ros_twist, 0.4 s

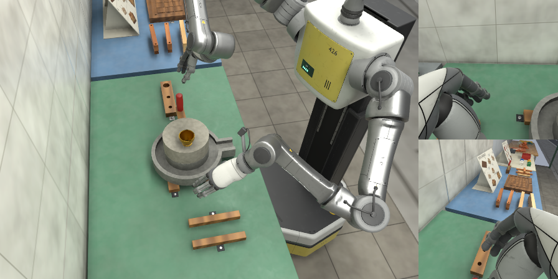R 534 -252 307, 46 -12 -88, -35 -94 -5, 42, tips 14 21 134, 25 80 136, 6 80 135, -11 80 131. L 628 102 168, 5 -48 -88, -99 -11 1, 104, tips 9 10 133, 24 -108 136, 7 -113 136, -11 -113 131. Base. Camera 981 665 1143, -34 -55 -76, -86 51 1

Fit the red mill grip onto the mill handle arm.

finished: true
